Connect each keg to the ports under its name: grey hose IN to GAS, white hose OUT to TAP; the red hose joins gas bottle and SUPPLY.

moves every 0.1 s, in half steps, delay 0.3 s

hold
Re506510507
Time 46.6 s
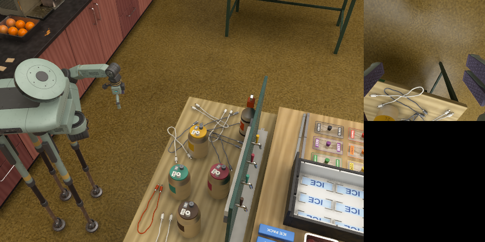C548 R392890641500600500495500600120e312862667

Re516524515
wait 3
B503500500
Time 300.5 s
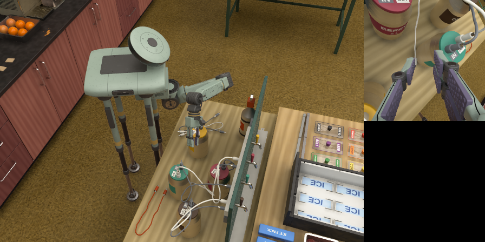C548 R504889551493585447423461449031e554870655

R479602494525506512500
R475602486519506512500
R475600482515506510500
R479590483510506506500
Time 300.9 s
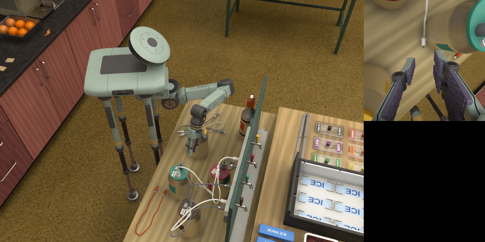C548 R501911551481593469424466444031e556878646

R478580485507506505500
R483558489505504504500
R488538491503502503500
R495518496
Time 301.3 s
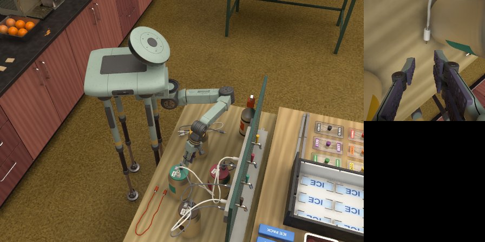C548 R496931548474594479424466445031e557886638

R498508499
hold
hold
R499506497500502500500
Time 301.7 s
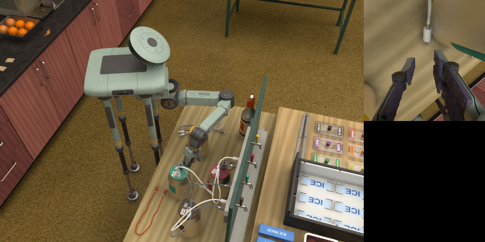C548 R494936547472594480424466445031e557889636

R496516494500506500500e501520492
R495526492500510500500e501526487
R494532489500510500500e499518487
R491534490500508500500e499518487
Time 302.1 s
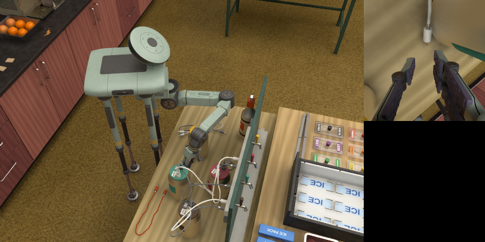C548 R494938546472594481423466446031e557891635

R490534492500506500500
R492530493
R491530495
R493520497
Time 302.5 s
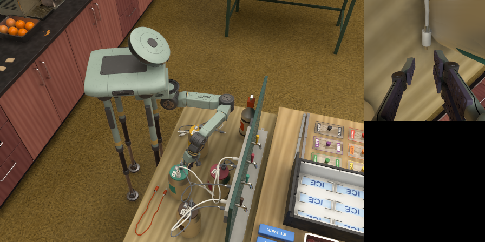C548 R492945544471594483419466451031e557895632

R496514499
R504508501503498493500
R512504509508498486500
R518504513513496477500
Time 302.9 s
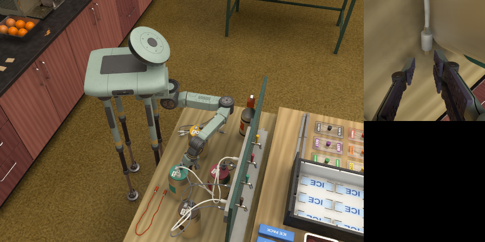C548 R491950543471594483419466452031e556897630

R525506518517496472500
R526510516517496472500
R525514514516494476500
R520514510513496482500
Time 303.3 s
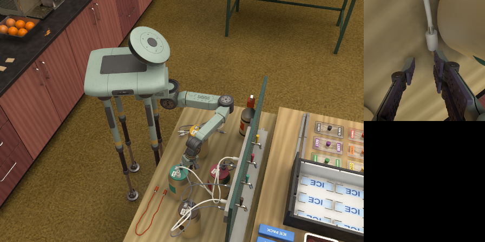C548 R494950546485598490417482448031e555889626

R510506506511498489500
R505500504507498494500
hold
hold
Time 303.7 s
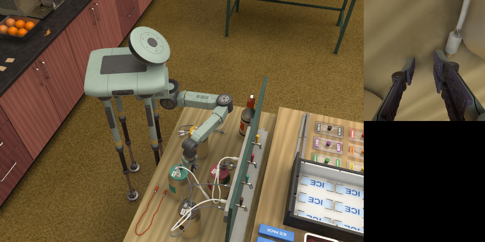C548 R498952548499600499417499445031e552884621

hold
hold
hold
hold
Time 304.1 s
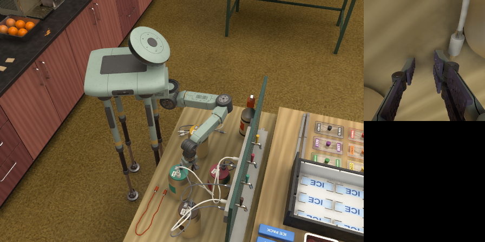C548 R498952548500600500417500444031e552883620

hold
hold
hold
R499492504497500501500
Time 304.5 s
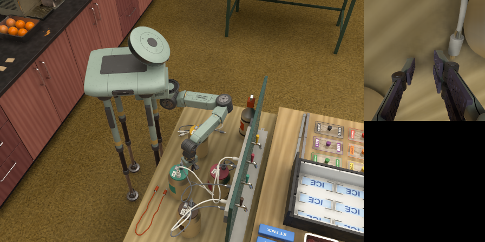C548 R498952548500600500417500444031e552883620

R497484507497500503500
R495476509495502507500
R492472505493502512500
R488476493488506519500
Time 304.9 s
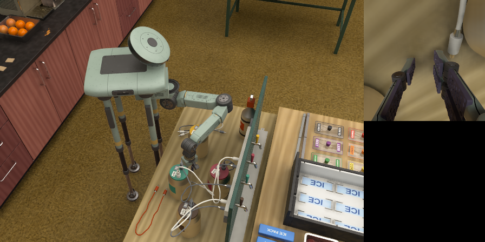C548 R498950549499600499417498444030e552882622

R486486480486512525500
R487500472486512527500
R490508470487512523500
R493518480492508514500
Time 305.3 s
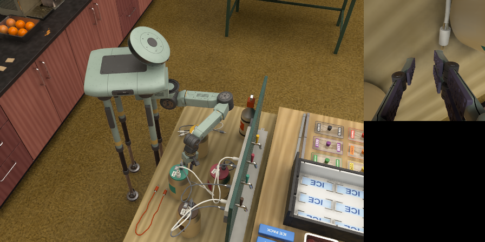C548 R495946548486599492415483449031e555886627

R495522485
R497520490499500502500
R500514496
R506508500500500494500
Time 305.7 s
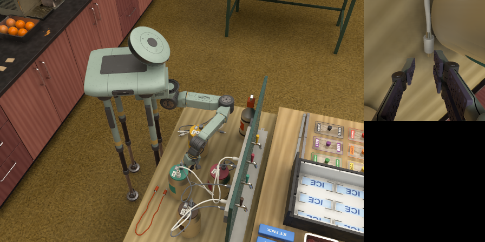C548 R494949543474596487415471456031e556895628

R511504504504498484500
R518502509507498477500
R524502511506498472500
R524502509506498474500
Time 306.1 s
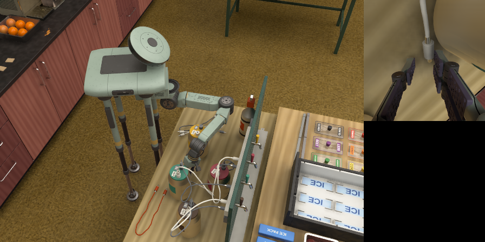C548 R495951543478597488414475455031e555893627

R520502510507498477500
R517502506505498481500
R511502504503498486500
hold
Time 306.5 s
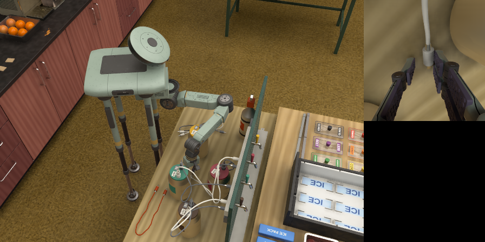C548 R500952545497600492412494453031e553885623

R502500501501500498500
hold
hold
hold
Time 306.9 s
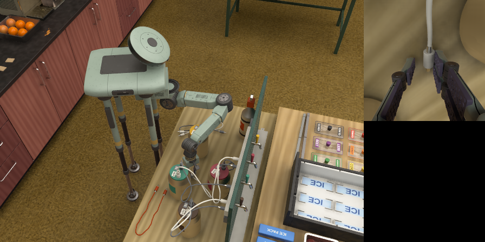C548 R501952545503600494412500452031e552882622

R500498494491502496504
R503494486481502495500
R505492481475502493500
R504492478475502493500
R503494482479502494500
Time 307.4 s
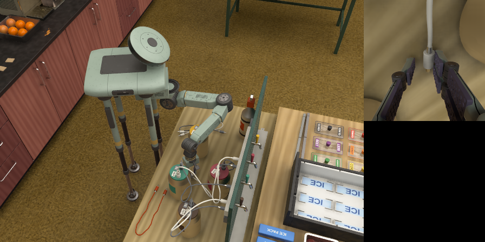C548 R501951544505599489412499453034e553882623

R503496486484500496500
R502498494490500498500
R501500498
hold
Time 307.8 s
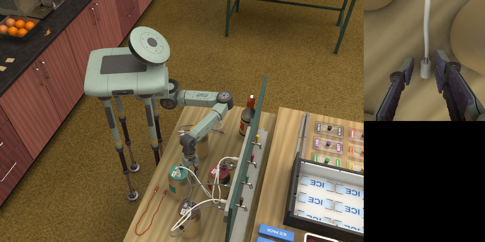C548 R502950540510596473411496454035e554881626

hold
R498500499502506501466
R498500499502510501500
R498500499502508501500
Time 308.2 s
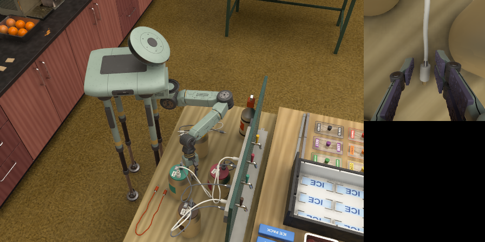C548 R502950540510595470411495455035e554882627

hold
R500500500500500500500
hold
hold
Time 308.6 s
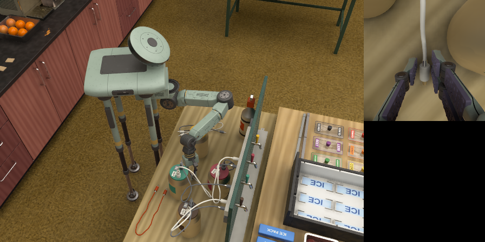C548 R502950540508595471409495459017e554882627

hold
R499488502
R498472506
R498448512e499482513
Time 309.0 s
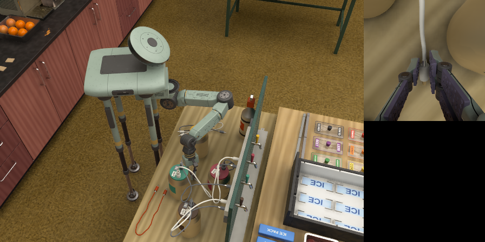C548 R502950540508595471409495459016e554882627

R496424516
R495404518
R495392518501502498500
R496386516500504496500
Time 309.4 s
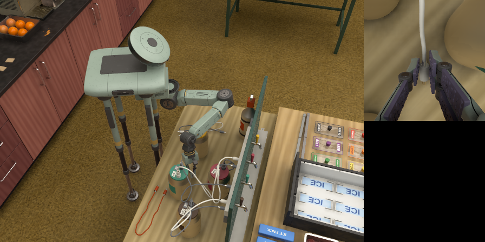C548 R502942541508595470409495459016e554878630

R495384513500504496500e488458510
R496386509498506495500e492486493
R499384504498510493500e490482488
R499382497497512490500e481462488
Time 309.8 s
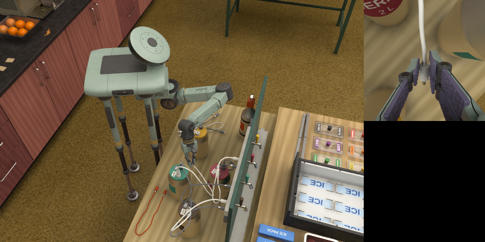C548 R500918545510595469408497461016e551867634

R499384491496516488500e475452488
R502388484497520486500e473452486
R504388478495524485500e472456483
R506394468494530483500e474464479
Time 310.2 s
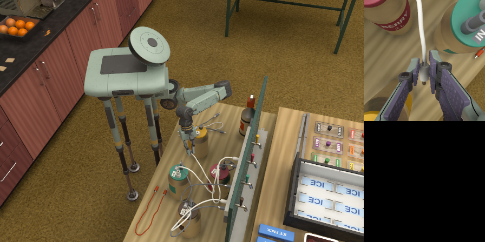C548 R500892546512594467405501468016e548860632

R509400459492536482500
R512410451492540482500
R515420444493544480500
R519432439491548479500
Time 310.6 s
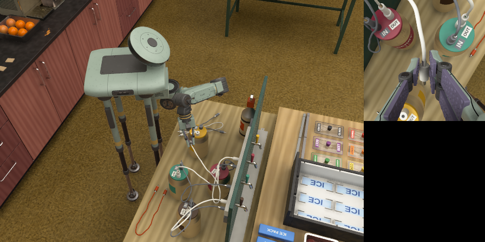C548 R501868540515591461401511488016e542852627

R521442435493550480500
R524452432493550480500
R526464433493550480500
R528476433494550481500
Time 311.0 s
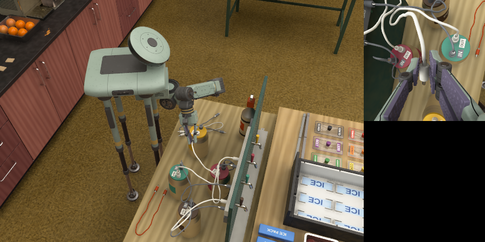C548 R504851528512587451406525521016e537849620

R529482436494550481500
R531488435495550479500
R532496437495548479500
R534504440494546476500
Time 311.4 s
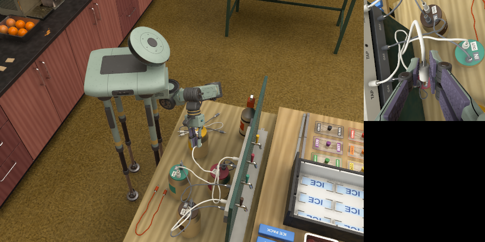C548 R510844514504584446425538553016e533850611

R537510443492544476500
R536516450492540476500
R536520452490538475500
R538528457488536474500
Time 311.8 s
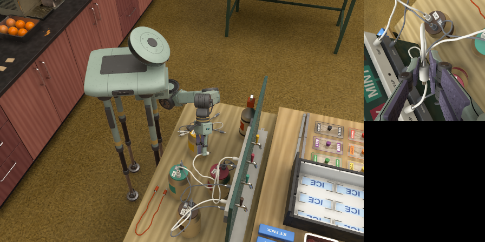C548 R517843500498582443455550574016e529852603

R540534462486532475500
R540540468483530476500e535550505
R538546474480530480500
R534546479479526483500
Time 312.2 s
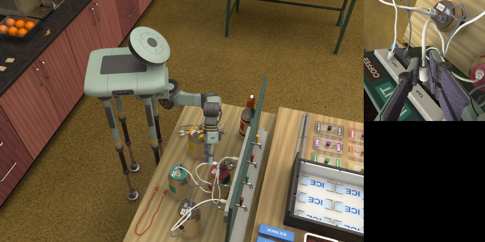C548 R525848490496578438487561578016e530857599

R530540484479524488500
R518526487485520494500
R512516492490514498500
R506506496494508500500
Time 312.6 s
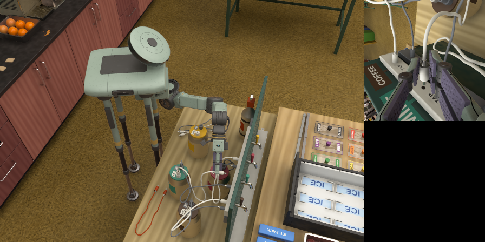C548 R533858485493569428513572568016e539870603

hold
hold
hold
R503502497
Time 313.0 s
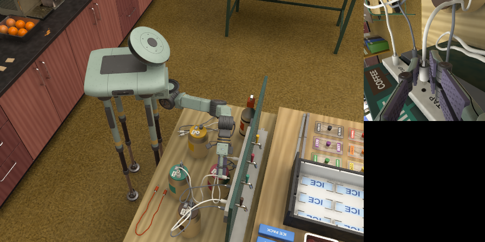C548 R536861483487564424520576561016e541874603

R508502495
R513502494
R515502493501500503500
R517500494
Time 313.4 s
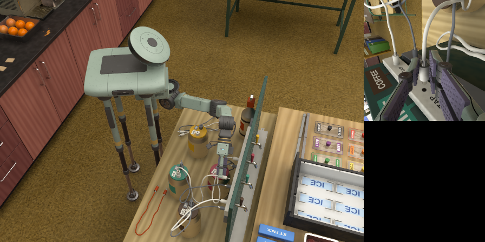C548 R537861483487564425520576562016e540874603

R515500493500500500500
R512500496
R508500497
hold
